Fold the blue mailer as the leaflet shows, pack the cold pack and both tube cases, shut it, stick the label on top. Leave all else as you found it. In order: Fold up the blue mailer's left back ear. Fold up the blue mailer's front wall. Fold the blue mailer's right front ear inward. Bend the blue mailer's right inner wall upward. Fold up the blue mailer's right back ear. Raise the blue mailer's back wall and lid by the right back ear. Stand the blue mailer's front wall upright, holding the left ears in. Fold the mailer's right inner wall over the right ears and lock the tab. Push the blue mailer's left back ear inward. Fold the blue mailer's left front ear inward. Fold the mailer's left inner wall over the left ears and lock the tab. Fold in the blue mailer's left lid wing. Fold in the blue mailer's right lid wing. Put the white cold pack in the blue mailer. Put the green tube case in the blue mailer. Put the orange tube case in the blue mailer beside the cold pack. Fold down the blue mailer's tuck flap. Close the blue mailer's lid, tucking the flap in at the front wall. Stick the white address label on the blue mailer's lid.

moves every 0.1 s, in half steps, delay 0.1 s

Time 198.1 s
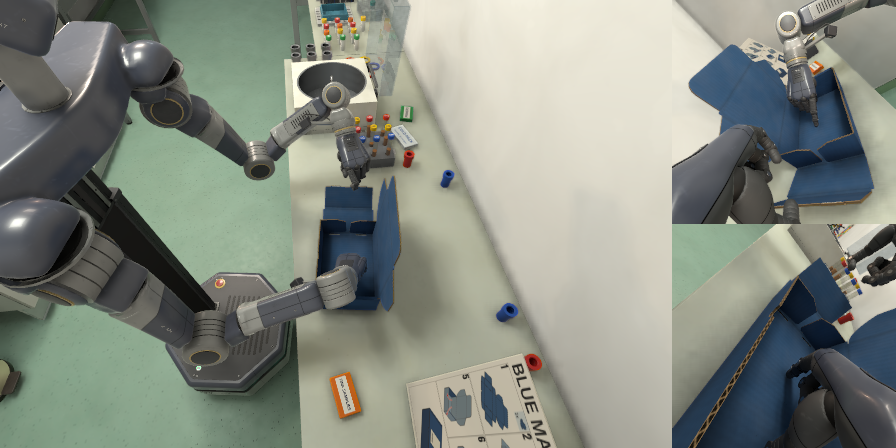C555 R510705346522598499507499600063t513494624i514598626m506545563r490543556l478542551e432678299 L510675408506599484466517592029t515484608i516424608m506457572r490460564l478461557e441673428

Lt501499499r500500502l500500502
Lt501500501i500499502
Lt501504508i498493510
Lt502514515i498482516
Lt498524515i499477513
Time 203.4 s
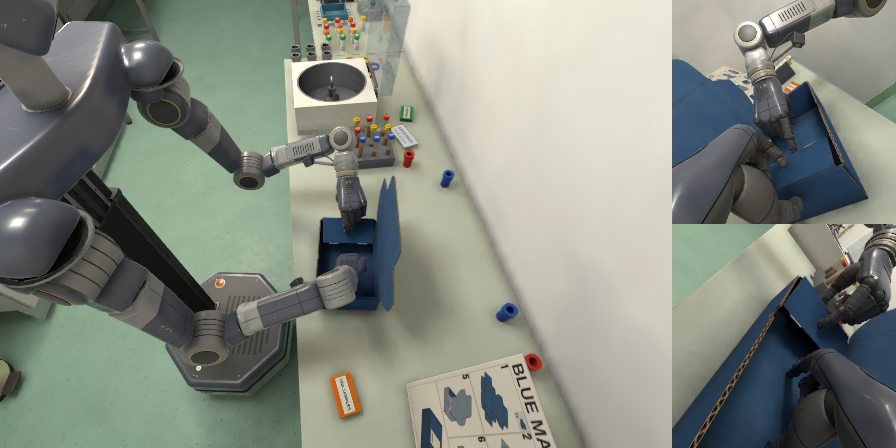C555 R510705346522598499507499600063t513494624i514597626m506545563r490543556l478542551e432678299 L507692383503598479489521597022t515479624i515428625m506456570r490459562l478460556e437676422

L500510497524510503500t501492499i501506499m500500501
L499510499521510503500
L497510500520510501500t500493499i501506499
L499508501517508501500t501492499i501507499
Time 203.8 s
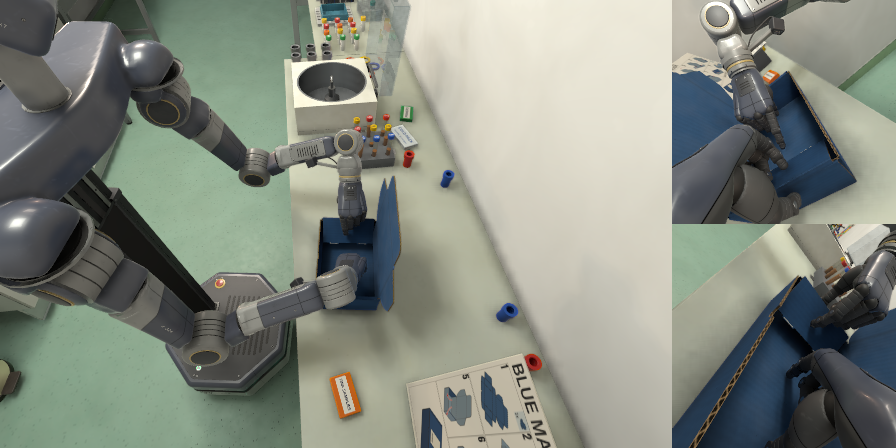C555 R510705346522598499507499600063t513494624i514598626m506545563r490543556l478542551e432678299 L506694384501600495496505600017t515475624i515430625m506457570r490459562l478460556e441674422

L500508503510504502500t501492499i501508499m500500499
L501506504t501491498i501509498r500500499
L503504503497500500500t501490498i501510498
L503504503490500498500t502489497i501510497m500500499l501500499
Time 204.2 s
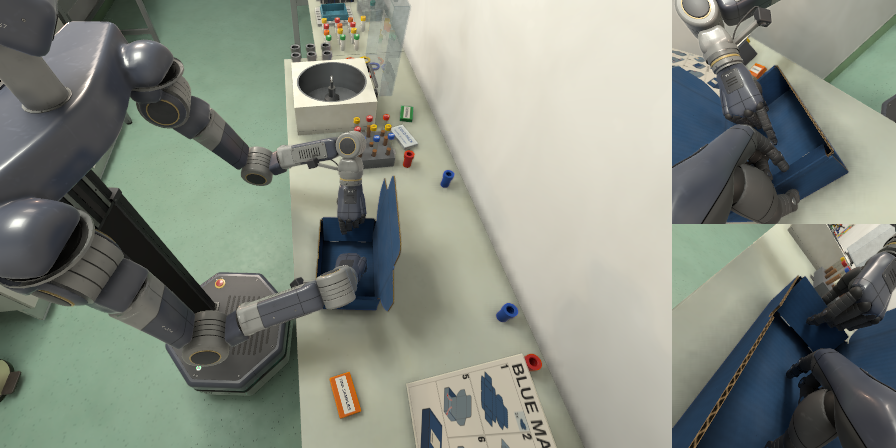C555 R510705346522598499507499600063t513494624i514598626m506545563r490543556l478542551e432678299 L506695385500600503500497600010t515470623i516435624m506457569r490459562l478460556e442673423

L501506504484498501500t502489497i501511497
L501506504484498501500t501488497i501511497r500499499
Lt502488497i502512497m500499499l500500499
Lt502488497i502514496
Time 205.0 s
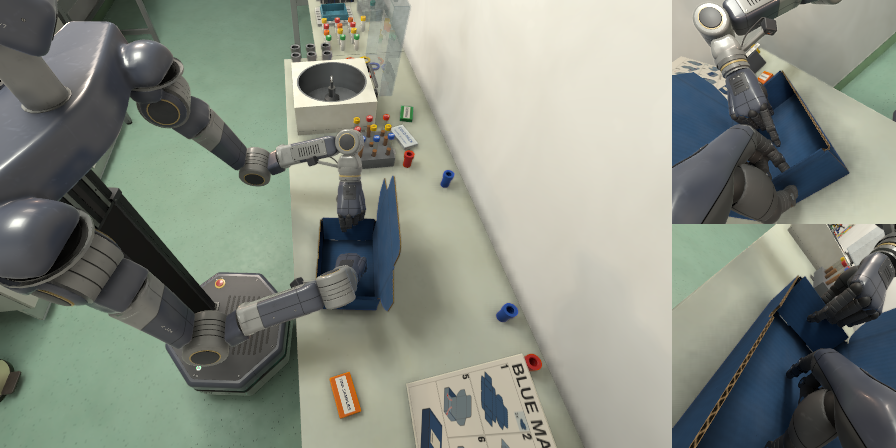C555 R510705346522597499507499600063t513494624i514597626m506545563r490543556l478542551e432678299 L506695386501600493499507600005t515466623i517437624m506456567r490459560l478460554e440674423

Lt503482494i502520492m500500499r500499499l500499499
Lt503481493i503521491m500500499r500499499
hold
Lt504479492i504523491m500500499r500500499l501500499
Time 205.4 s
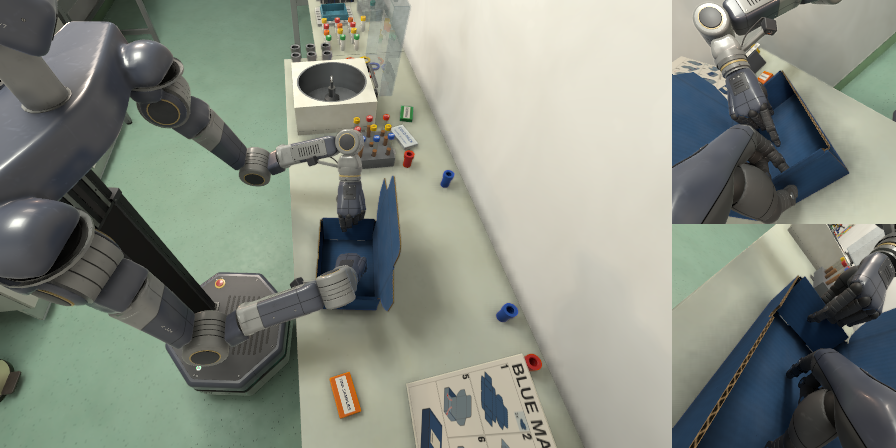C555 R510705346522597499507499600063t513494624i514597626m506545563r490543556l478542551e432678299 L506695386501600493499507600004t515466623i517438624m507456566r490458559l478459553e440674423

Lt503478492i502524490
Lt503477491i500525489m500500499r500500499
Lt503475490i495524488
Lt503473489i493524488m500499499r500499499
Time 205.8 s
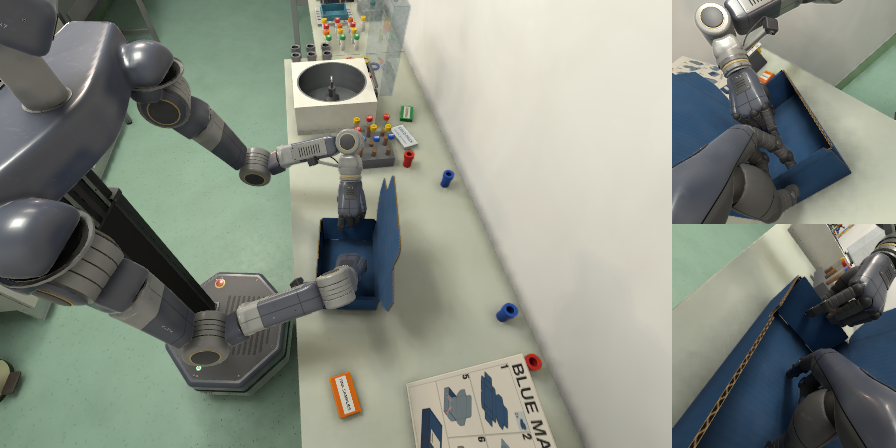C555 R510705346522598499507499600063t513494624i514598626m506545563r490543556l478542551e432678299 L506695385501600493498507600003t516466623i525441624m507456565r490458558l479459552e440674423

Lt506473488i498525487l500499499
Rt502512502i502490502 Lt508472487m500500499r499499499
Lt510471486i503526487m500500499
hold
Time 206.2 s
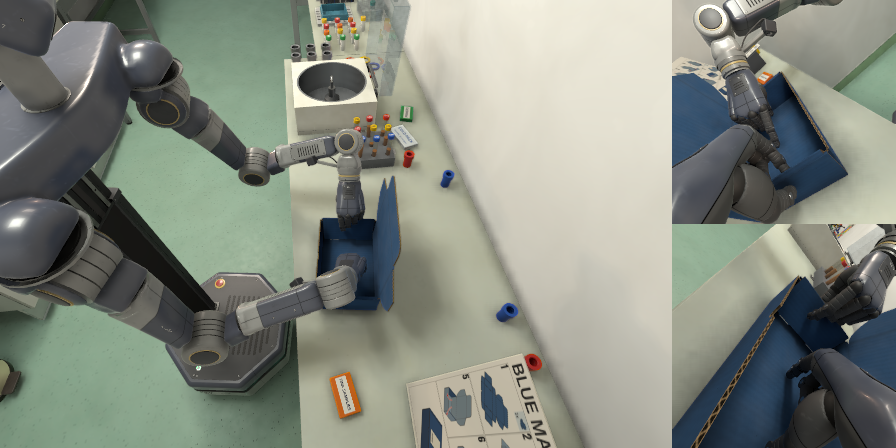C555 R510706346522597499507499600063t513494624i513598626m506545563r490543556l478542551e432678299 L505695386500600493499507600003t513466623i516441623m507455564r490457557l479458552e440675423

hold
hold
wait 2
L506520500500500500500
L506534500
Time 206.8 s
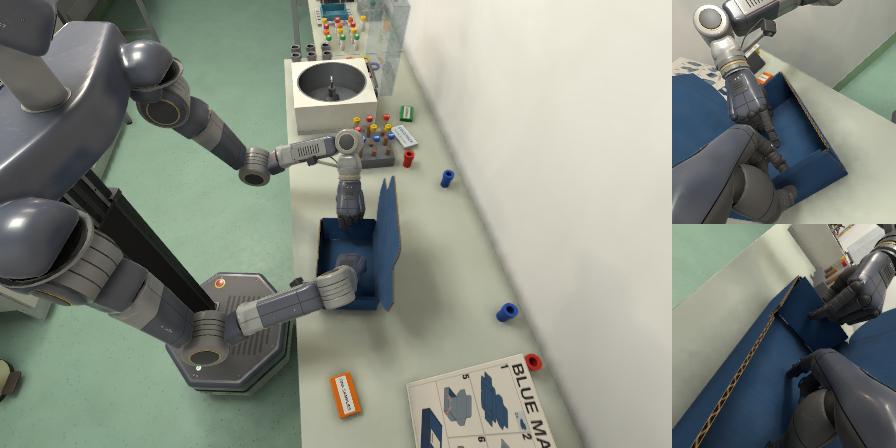C555 R510705346522597499507499600062t513494624i513598626m506545563r490543556l478542551e432678299 L506695386500600493499507600003t514466623i516441623m507455564r489457557l478458552e440674423

L504544502t505471487m500500499r500500499l500500499
L504550502
L504546502i504522490
hold
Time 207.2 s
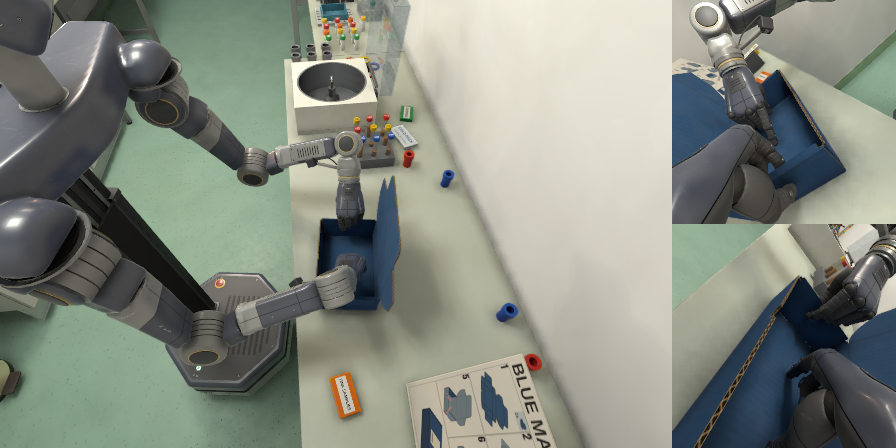C555 R510706346523597499508499600062t512495624i513598625m506545563r490543556l478542551e432678299 L506697386502600493500507600001t515465622i517445621m507453562r490457556l478458551e439675423

hold
hold
Ri502488502
Lt501502499i500501500m500500501l501500500
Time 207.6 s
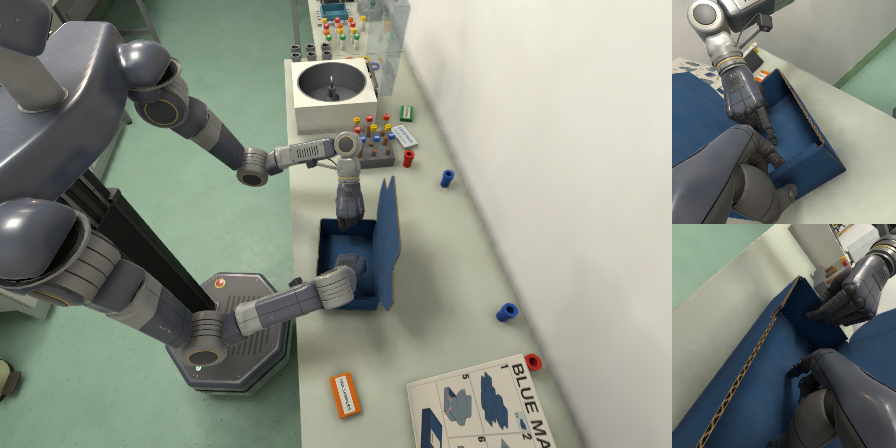C555 R510706346523597499508500600062t512495624i513598625m506545563r490543556l478542551e432678299 L506697386502600493500507600000t515465622i517445621m507453561r490457556l478458551e439675423

Lt503522501
L505542503t506525501m500500501
Lt506522501
Lt499508500i500501500
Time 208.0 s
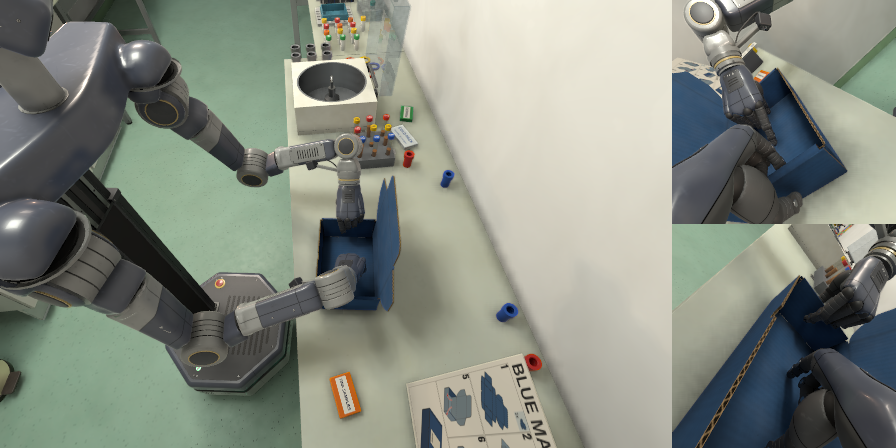C555 R510706346523597498508500600062t512495624i512598625m506545563r490543556l478542551e432678299 L506698385503600493500507600021t519485624i517445622m507454558r490457556l478458551e439675423

Ri503489502 Lt496496500
Rt504510502 Lt495492500
Lt497493500
Rt503509502i502490502 Lt499496500
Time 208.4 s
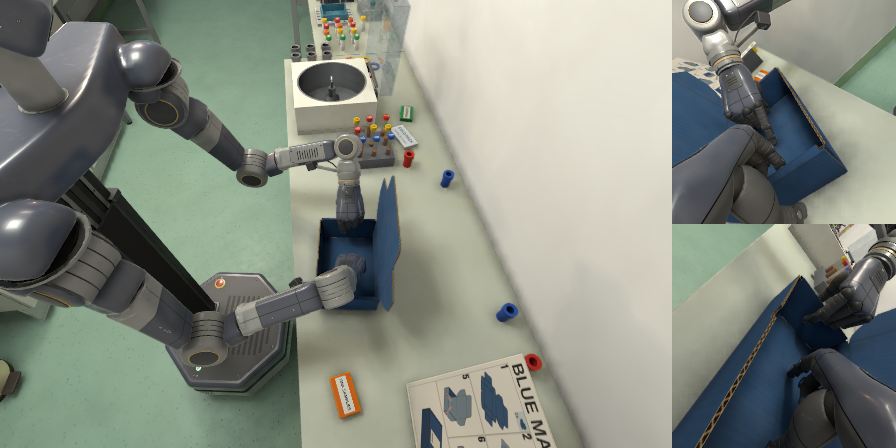C555 R510706346523597498508500600062t512495624i513599625m506545563r490543556l478542551e432678299 L506698385503600494500506600020t516484624i517444622m507454558r490457556l478458551e439675423

hold
hold
Rt503510502i502489502
Rt503511502i502488502
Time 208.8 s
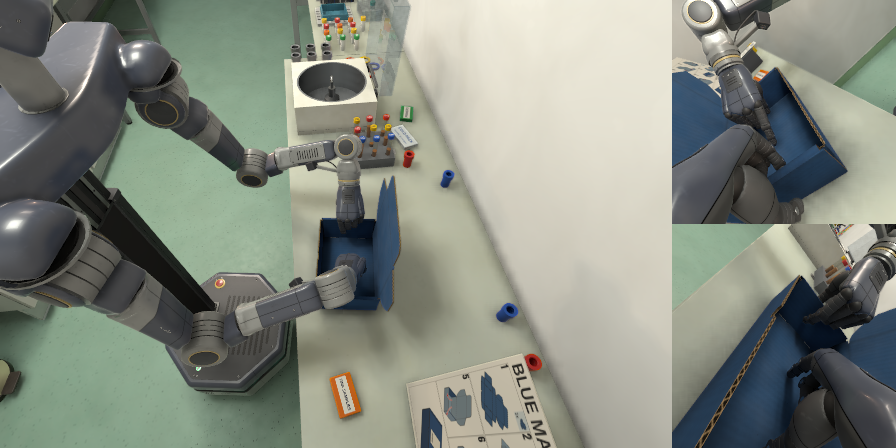C555 R510706346523597498508500600062t512495625i513599625m506545563r490543556l478542551e432678299 L506698385503600494500506600018t516482624i517444622m507454558r490457556l478458551e439675423

Rt503512502i502487503
L503534506
Rt503513502i502486502 L503534500
Rt504516502i503483502 L503534500
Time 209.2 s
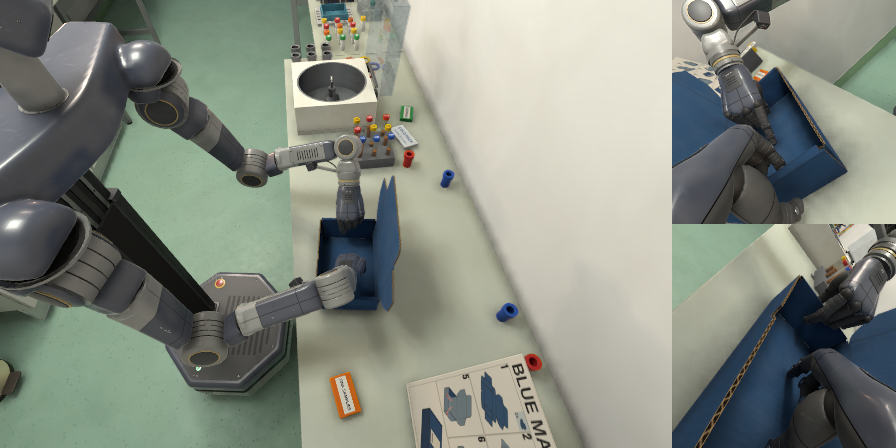C555 R510706346523597498508500600061t512495625i513598626m506545563r490543556l478542551e432678299 L506698384503600494500506600018t516482624i517444622m507454558r490457556l478458551e439675423

Rt503521502i503478502
Rt503520502i503480502
Rt503518502i503483502
Rt503513502i502488502 L503530503
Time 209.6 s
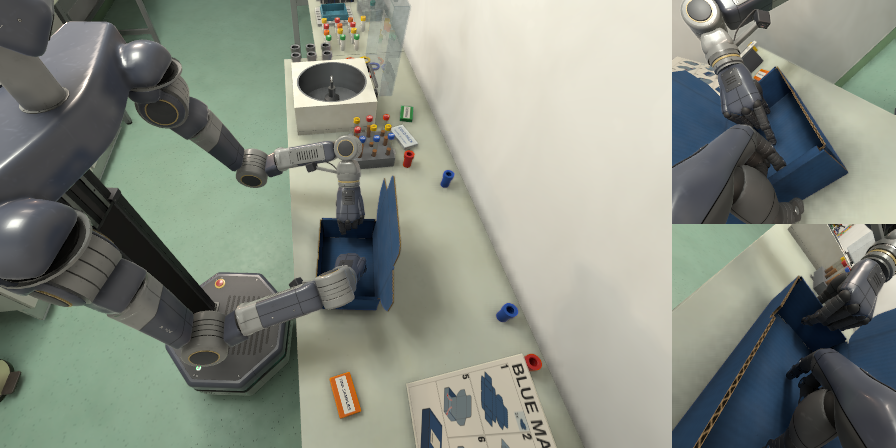C555 R510705346523597499507499600059t512497625i513596626m506545563r490543556l478542551e432678299 L506699384503600493500507600017t516482624i517445622m507455557r490457556l478458551e439675422

Rt504509501i503491501 L503520506
Rt504506501i502494501 L504506507
Rt504505501i502495501 L503504506
Rt504504501i502497501m500499501r500500501l501500501 L503506503i501502499
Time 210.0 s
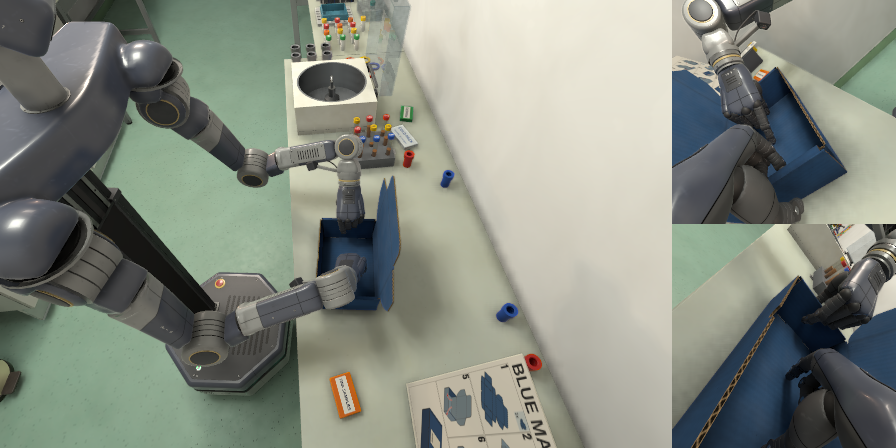C555 R510705346523597499507499600057t512498625i513594626m506545563r490543556l478542551e432678299 L506698385501600493500507600018t516482624i516444623m507454560r490457556l478458551e439675423

Rt503503501i502499501m500499502r500499502l501499502
Rt503501500i502500500m500499504r500499503l501499503 L504508502
Ri502501500m500499504r500499503l500499503
Rt503503500i502499500r500499503 Li503513494
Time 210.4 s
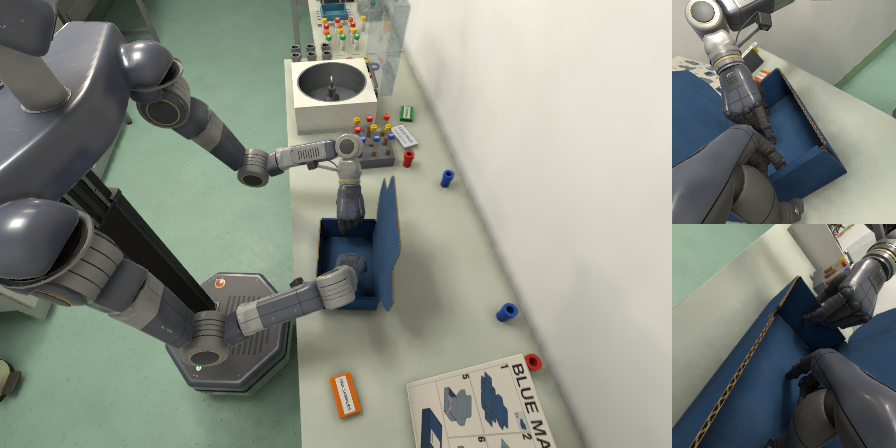C555 R510705346523597499507499600057t512498625i514595626m506544566r490542559l479541553e432678299 L506698385501600493500507600018t516482624i517444622m507454560r490457556l478458551e439675423

Rt503502501m500500502
Rt503501500i501500500l501500501 Li502511495
Rt503500500i501501500m500500502r500500501l501499501
Rm500500502r500500502l501499502 Li499508496
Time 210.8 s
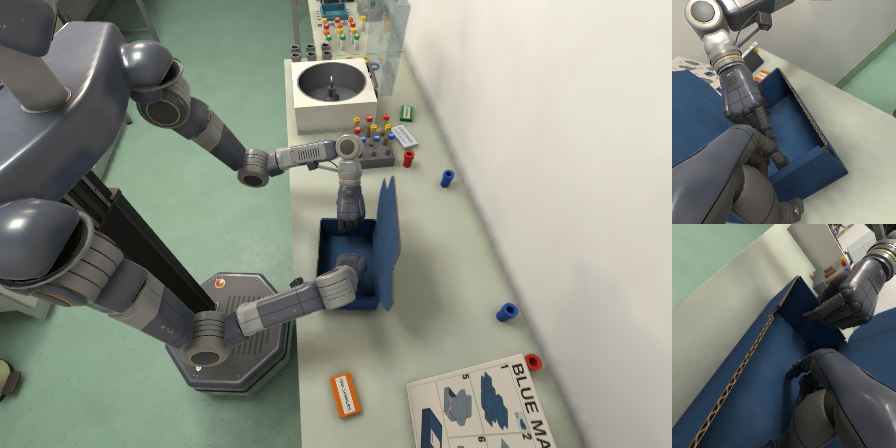C555 R510705346522597499507499600057t512498624i514595626m506544568r490541561l479540555e432678299 L506698384501600493500507600016t516482624i520448621m507453560r490457556l478458551e439675422

Rt503499500i501502500m500500502
Rm500500502r500499502l500500502
Rm500500502 Li501507497
hold
Rm500500501r500500501l500500501
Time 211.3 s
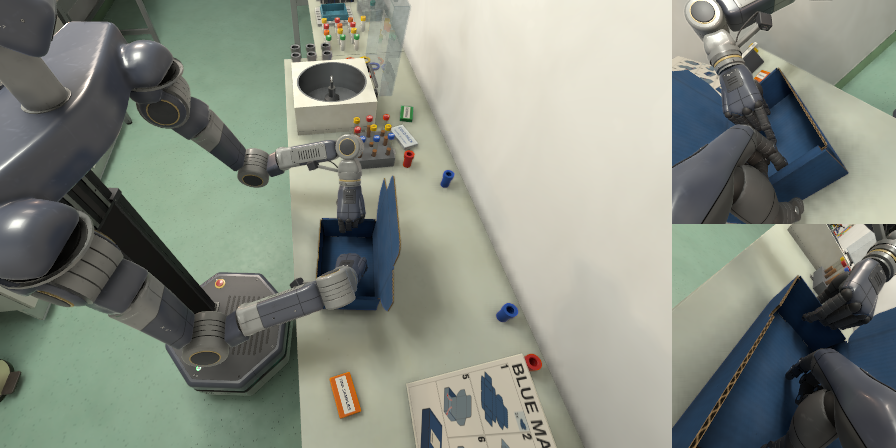C555 R510705346522597499507499600057t512498624i514595626m506544571r490540563l479540557e432678299 L506698384501600493500507600016t516482624i519448621m507453560r490457556l478458551e439675422

Rm500500501
Lm500501502
Rt503498501
Rm500500501 L501506504t499493501i494485505m500503514r500503510l500503509
Rt503498500 L501500507
Rr500500501 L502496509t499493500i495487503
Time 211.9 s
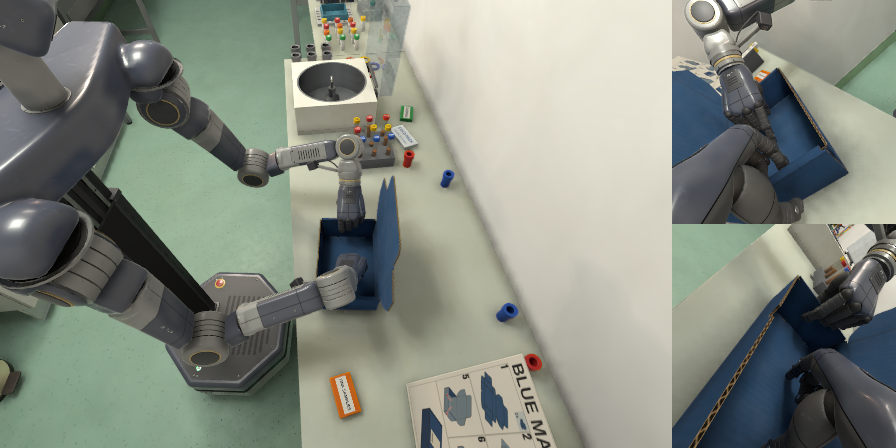C555 R510705346522597499507499600056t512498625i513595626m506544573r491540564l479540558e432678299 L506697385501600493500507600015t515479624i518442624m507456564r490459561l478460555e440675423

Rt503501500i502500500m500500499r499500500 Lt500493500
Ri502501500m500500498r499500499l500500499 Lt500493500m499499505
Rt503501500 Ll501500500
Rt503500500i501502500r500500499 Lt500495500
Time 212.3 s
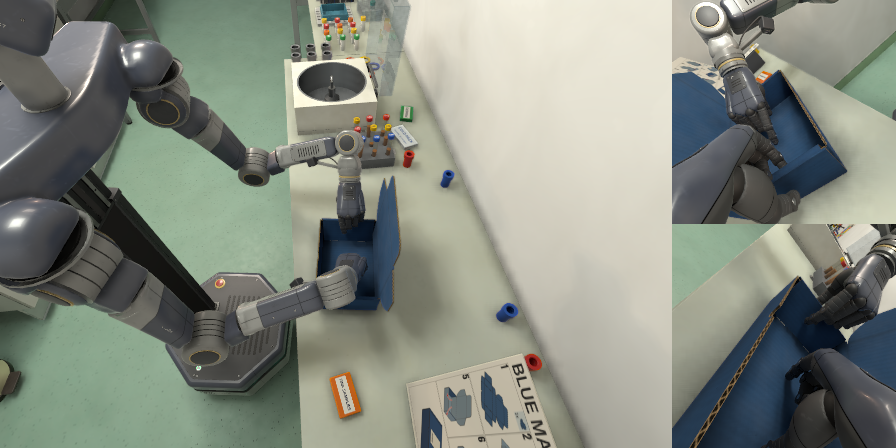C555 R510705346523597499507499600057t512497624i514594626m506544572r490540564l478540558e432678299 L506696386501600493500507600010t515470624i515433625m507457570r490460566l478461560e440675423

Lt500496500i500499500
Rm500500501 Lt500496500
Rt503499501i502503500r500500501l501500501 Lt500499500i500501500
Lt501486495i502515496m500499503r500499498l500500499
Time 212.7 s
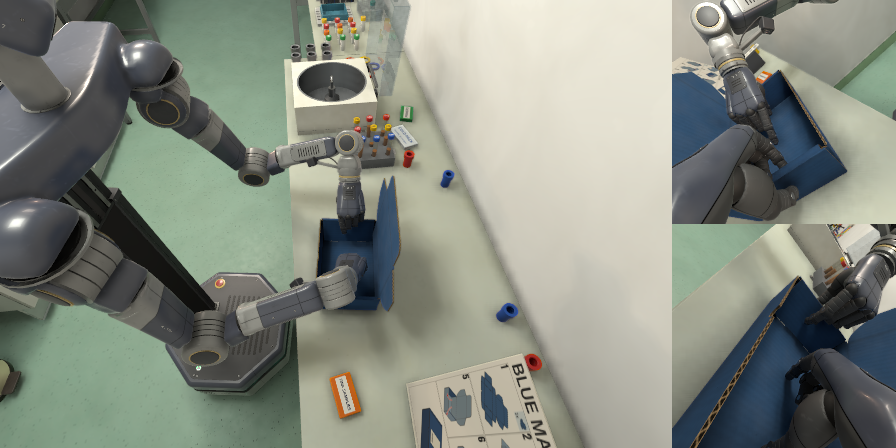C555 R510705346523597499507499600057t512497624i513595626m506544572r490540563l478540557e432678299 L506696386501600493500507600008t515467625i515432625m506457570r490460566l479461560e440675423

Rt503499500 Lt503474488i504527490m500499500r500500497l500500497
Rt503500500i501502500 L504508499t504467484i505532486m500500498l501500497
Rt503504500i502498500m500500499r500500499l500500499 L504506499t504467483i504522490m500500497r500500497
Rt503506501i502496501m500500497r500500497l500500498 L503504497t504466483i503517492m500500497r500500497l501499497
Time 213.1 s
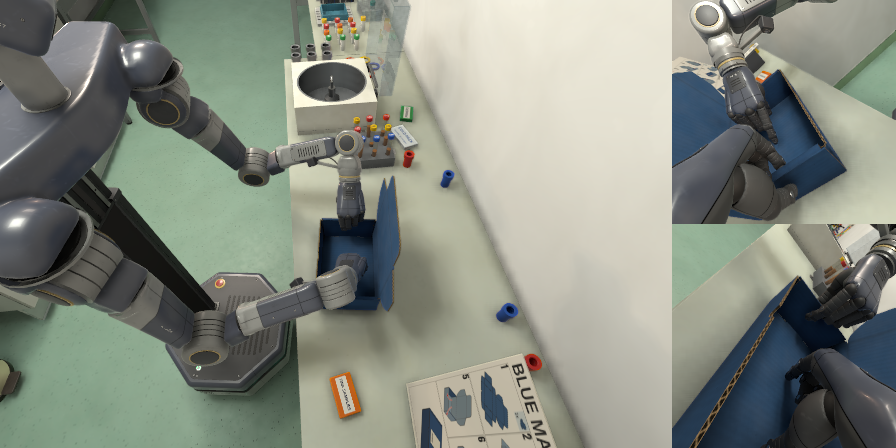C555 R510705346523597499507499600057t512497625i513595626m506544572r490540564l479540558e432678299 L506696386501600493500507600000t515464623i517446622m506456568r490460563l479461557e440675423

Rt503505501i502497500 Lt504467483
Rt503503501i502498500m500500497r500500497l500500498 Li501519491m500500497r500500497l500500498
Rt503502501i501500500r500501498l500501498 Lr500499497l500500498
Rt503501500r500501499l500500499 Lt503469484l500500498
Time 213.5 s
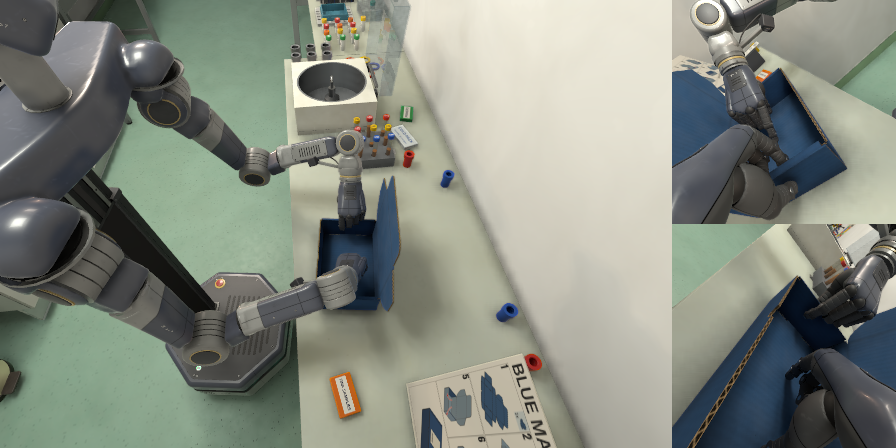C555 R510705346522597499507499600058t512497624i514595626m506544569r490540562l479540556e432678299 L506696387501600493499507600000t517462623i521444623m506455565r490460560l479460554e440675423

Ri501501500m500500501r500501501l501500501
Rt503500500m500500502r500500502 Lt505469484r500499498l500499498
Ri502502500m500500503r500500502l501500502
Rr500500502 L502506496
Rm500500502 L502516496m500499499r500499499l500499499
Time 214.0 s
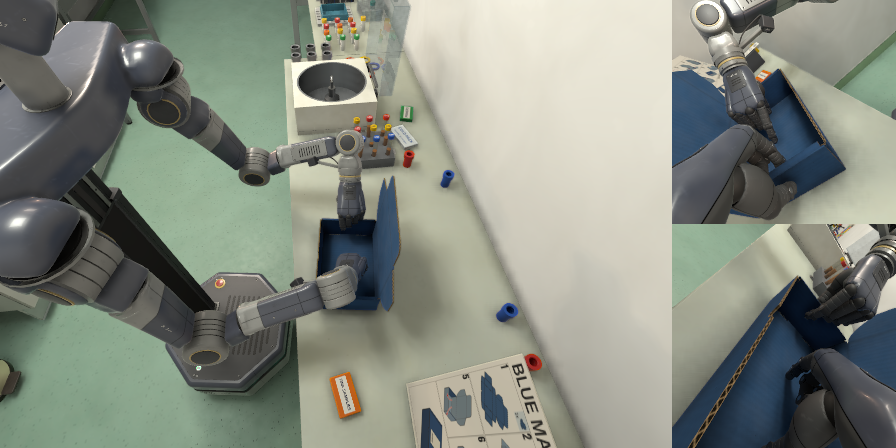C555 R510705346522597499507499600058t512497624i514595626m506544571r490541563l479540557e432678299 L506696387500600493499507600000t516462623i518444623m506456563r490459557l478459551e440675423

Ri501502500l500499501 L502526496
Rt503499500i501502500m500500501r500499501 L502536496
Rm500500501 L502544496t504471486i503522489r499499499
Rl500500501 L502544496
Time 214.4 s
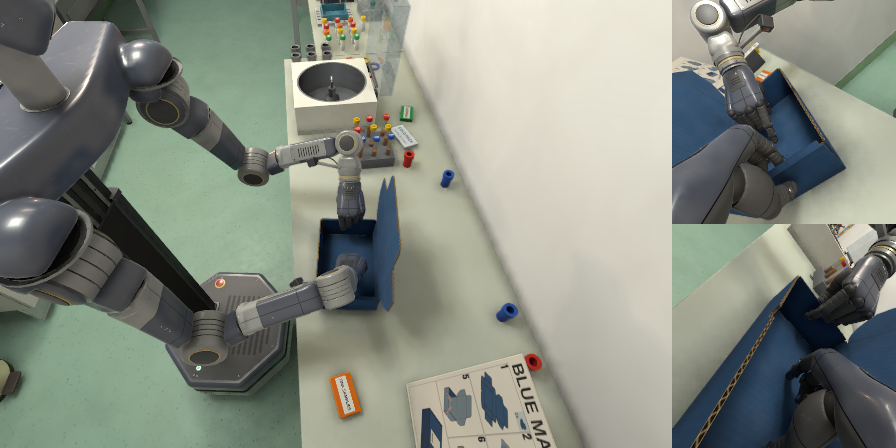C555 R510705346523597499507499600057t511497624i513595626m506544572r490540564l479539558e432678299 L506697387502600493499508600000t516461623i518444623m506454562r490458556l478458551e439675423

Rr500500501
hold
hold
Ri502502500
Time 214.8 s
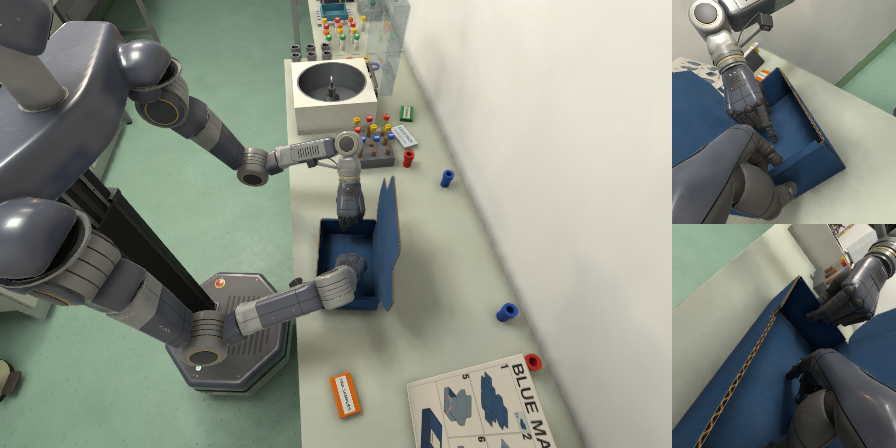C555 R510705346523597499507499600057t511497624i513596626m506544573r490540565l479539559e432678299 L506697386502600493500507600000t516462623i517444622m506453561r489457556l478458550e440675423

Lt503478490i503514494m500500501l501500500
Lt501517501i500501500
Lt504521501i499500500
Lt505524501i499500500
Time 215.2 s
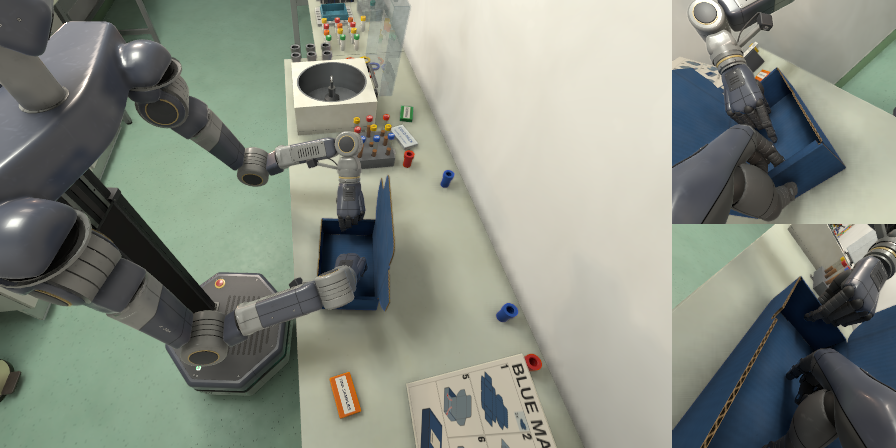C555 R510705346523597499508499600057t511498624i513596626m506544573r490540565l479539559e432678299 L506698386502600493500507600004t516468623i517445622m506454559r489457556l478458550e439675423

Lt501517500m500499503
Lt497506500
Lt496498500
Lt497495500
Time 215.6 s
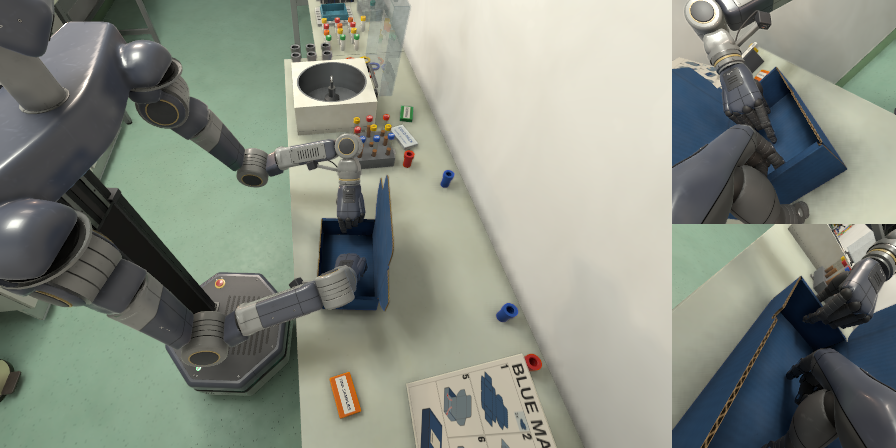C555 R510705346523597499507500600057t511498624i513596626m506544573r490540565l479539559e432678299 L506698385503600493500507600023t518488624i517445622m507454558r489457556l478458550e439675423

hold
hold
L500534503i498479503m500502514r501502507l501502506
L500532500t499507500i498471503m500502516
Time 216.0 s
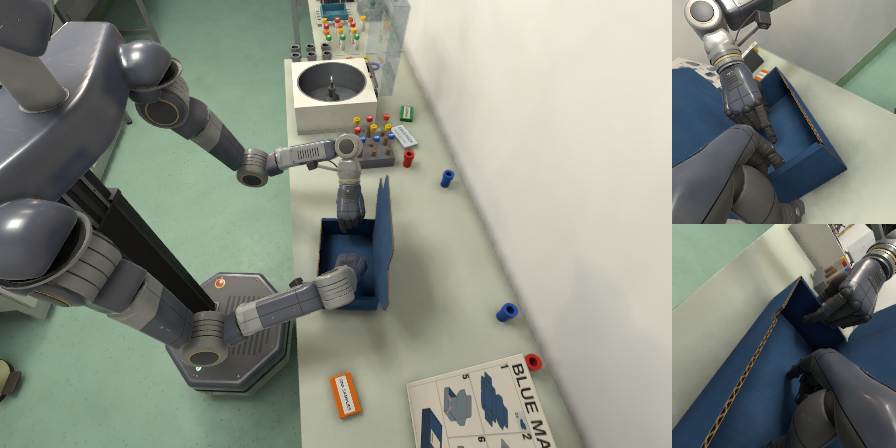C555 R510705346523597499507500600057t511498624i513596626m506544573r490540565l479539559e432678299 L506698385503600493500507600019t516483624i517444622m507455558r489457556l478458551e439675423

L500526500t499514500i499468502m499501519
L500518503m499499519
L500510503m499498517r500500502l500500502
L501502501t500503500i500498500m499497516
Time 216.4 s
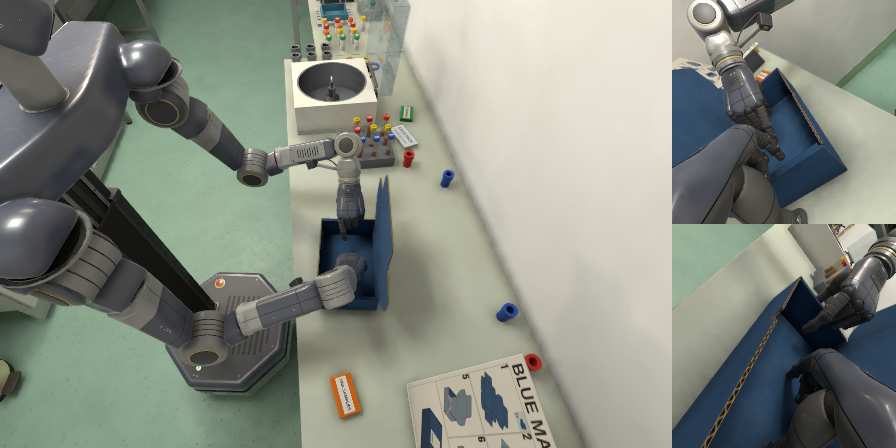C555 R510705346523597499507499600058t511497624i513596626m506544573r490540565l479539559e432678299 L506697386502600493499507600047t515496624i515410625m506458568r490459562l479460556e439675423

L503476497m499496515r500500502
L503450497m499494514r500500502l500500502
L503432503501498501500m500498502
L501432513499494501500m501501493r500501501
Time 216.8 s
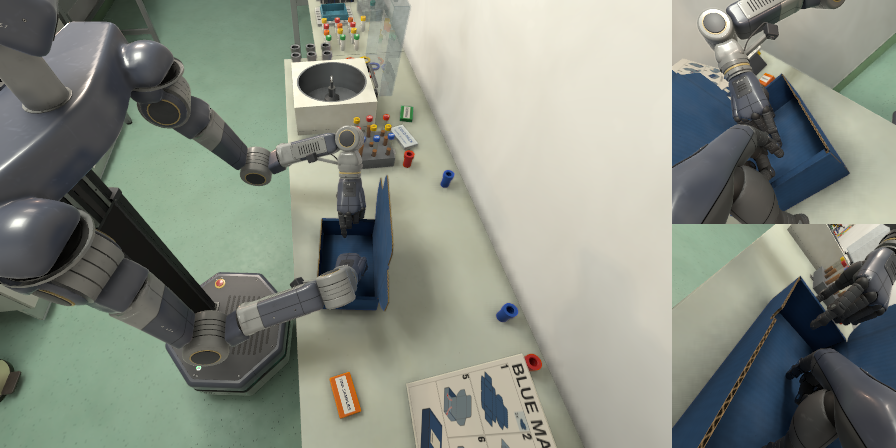C555 R510705346522597499507499600058t512497624i513596626m506544573r490540565l479539559e432678299 L506689386501600493499507600051t515498624i515409625m505454585r490459565l479461559e443673423

L499446538497486500500m501503491
L499464562497478500500m500502493
L500478569496476504500
L506486570494474505500e490500531
